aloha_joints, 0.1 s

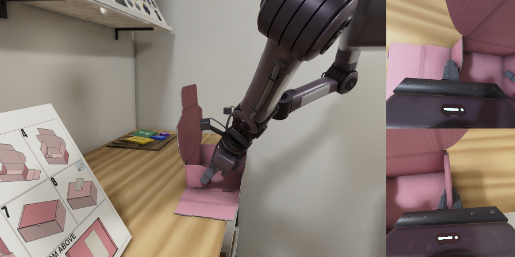R joints 5 31 -52 97 5 -50 45, 457 -96 826, 56 10 -82, 17 -98 0, 9. L joints 38 51 -94 105 0 -47 108, 429 139 840, 57 -13 -81, 15 -95 26, 0. Torso joints 864. Base. Camera 167 857 1137, 38 -90 -20, -92 -39 2
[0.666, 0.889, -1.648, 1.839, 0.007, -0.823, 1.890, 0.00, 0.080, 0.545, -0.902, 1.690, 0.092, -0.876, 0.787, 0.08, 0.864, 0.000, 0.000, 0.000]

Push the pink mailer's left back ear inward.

[0.689, 0.736, -1.653, 1.779, -0.021, -1.023, 1.860, 0.00, 0.086, 0.536, -0.937, 1.637, 0.145, -0.824, 0.777, 0.00, 0.862, 0.000, 0.000, 0.000]
